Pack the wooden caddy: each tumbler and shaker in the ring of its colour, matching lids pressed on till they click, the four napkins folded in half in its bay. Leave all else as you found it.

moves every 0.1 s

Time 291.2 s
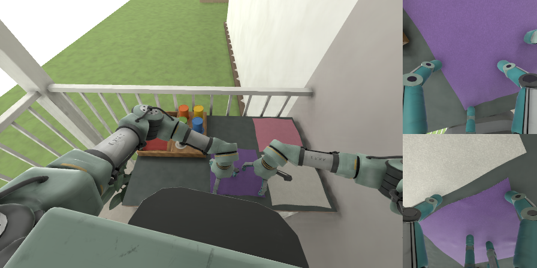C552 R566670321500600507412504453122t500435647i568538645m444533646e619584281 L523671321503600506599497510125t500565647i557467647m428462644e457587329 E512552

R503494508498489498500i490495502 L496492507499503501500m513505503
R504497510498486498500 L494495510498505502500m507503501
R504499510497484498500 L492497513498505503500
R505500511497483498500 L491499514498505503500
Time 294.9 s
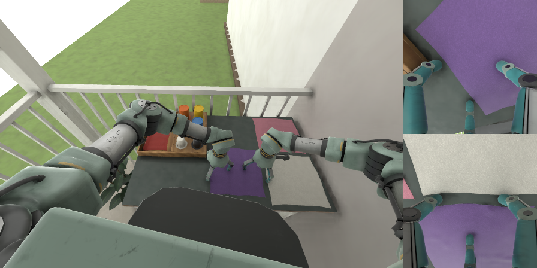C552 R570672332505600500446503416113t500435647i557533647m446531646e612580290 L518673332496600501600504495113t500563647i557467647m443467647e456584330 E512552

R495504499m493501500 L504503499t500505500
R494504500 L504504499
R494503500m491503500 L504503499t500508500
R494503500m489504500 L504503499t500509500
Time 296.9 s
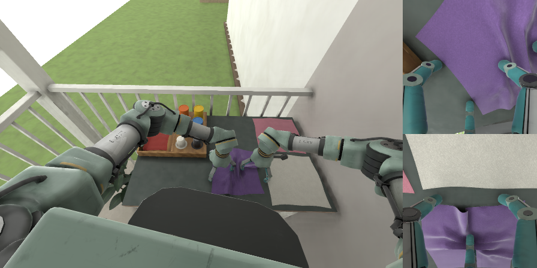C552 R567670330505600500443503418114t500435647i557533647m445532647e609579288 L520672332497600501600504491116t500567647i557467647m443467647e459584332 E512552

R502480500t500499500i499499500m501499500
R502481501500496500500t500508500i492495500m507495500
R502486502500491500500t500511500i490494500m510494500
R502492502499486500500t500511500i490494500m510494500 Lt500501500
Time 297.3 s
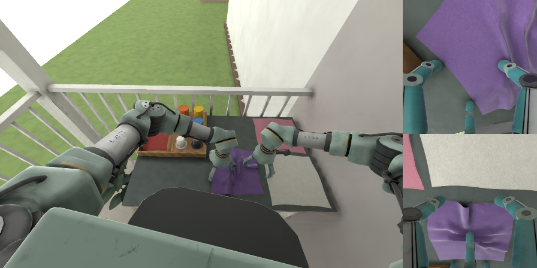C552 R568664332505600501451503413097t500443647i550529647m452528647e613575291 L520673332496600501600504495116t500566647i557467647m443467647e459584330 E512552

R501497502499484501500t500507500i490494500m510494500
R501498502499482501500t500504500i490494500m510494500
R501499502499482501500t500504500i490494500m510494500
R501499501500482501500t500506500i490494500m504497500 L500503499
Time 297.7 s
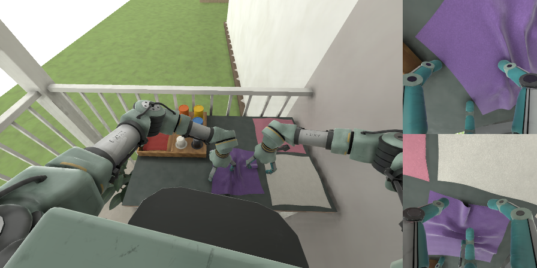C552 R568663331504600500467501406076t500449647i539522647m463521647e611573288 L520672332496600501600504491116t500566646i557467647m443467647e459584332 E512552

R501499501500482501500t500509500i495498500m504497500 L501503499t500501500
R501499501500481501500t500512500i495498500m503498500 L502503499t500501500
R501500502499481500500t500505499i493496498m508495498 L503503499t500501500
R501500502499481500500t500501500i499499500m501500500 L503503499t500501500
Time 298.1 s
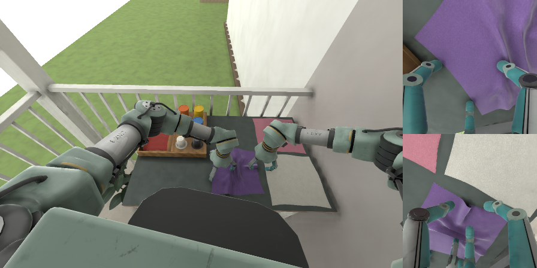C552 R569663333503600501490501401062t500459647i533519646m467519647e613572292 L521673332496600501600504495114t500564647i557467647m443467647e460584330 E512552

R500500502499482501500t500504499i496497499m504498499 L504503498t500502500
R501500502499482501500t500516497i485491495m515491495 L504503498t500504500
R501500502499482501500t500503500i501501500m499501500 L504503498
R501500502500481501500 L505503499t500507500
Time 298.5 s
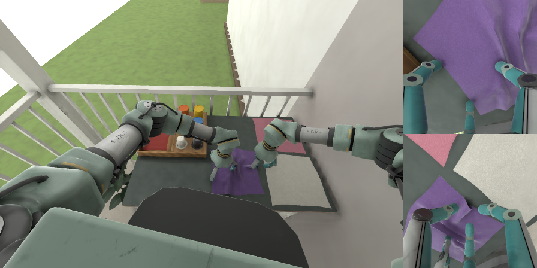C552 R569663335502600500515500401046t500467645i526515645m474515645e613570293 L522673332496600501600504495112t500561647i557467647m443467647e461584330 E512552

R501500502500481501500 L505503499t500508499
R501500502500482501500 L505504498t500509499
R501500502500483501500 L505504498t500509499
R501501502499485500500 L504503498t500509499
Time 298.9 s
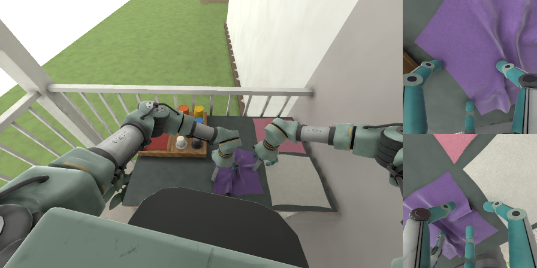C552 R569663334501600500532500405059t500462646i532519646m468519646e611569290 L523672332496600501600504492114t500563647i557467647m443467647e462584331 E512552

R501501501499487500500 L504503498
R501500501500491500500
R500500500500494501500
R500500499500496500500
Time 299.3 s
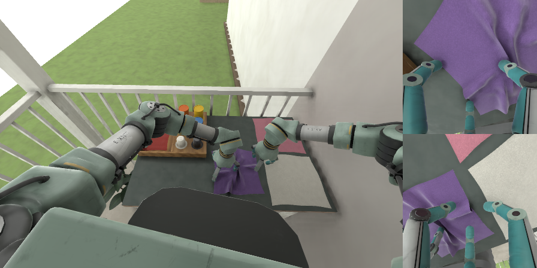C552 R570663334501600500542499409059t500462646i532519646m468519646e610568290 L524672332496600501600504492116t500567646i557467647m443467647e463584331 E512552

R500500499500498500500 L501503499500500501500
hold
Lt500504500
hold
hold
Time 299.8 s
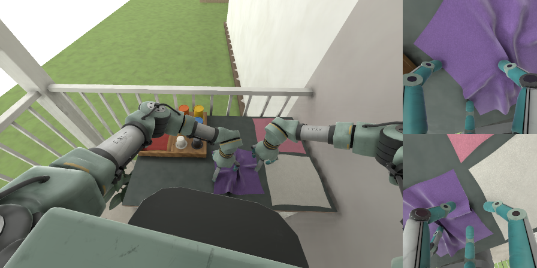C552 R570663336501600500547499412059t500462646i532519646m468519646e612568294 L525673332497600501600503495116t500567646i557467647m443467647e463585329 E512552

hold
R500500500500501500500t500495500i505502500m496502500 L500502499t500498500i497502500m504502500
R499500500500503500500t500487500i512507500m488507500 L500500499t500496500i496502500
R498500500499505500500t500481500i517510500m483510500 L500497499t500495500i496502500m504502500
R497501500499507500500 L499494499
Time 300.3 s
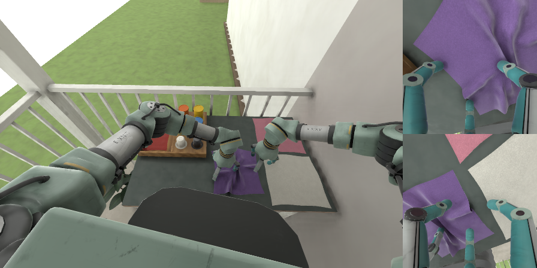C552 R569663334501600499541499409081t500451647i542524646m458524646e610568290 L524672331496600501600504492109t500564646i554469647m446469647e463584331 E512552

R496500501498510500500i508505500 L498489499t500499500i497501500m503502500
R496500501498513500500 L497486499t500495501i491505501m509505501
R496500501498515500500 L497485501500501500500t500501500i498501500m502501500
R496501501498516500500 L497485503499503500500t500494500i492505500m508505500
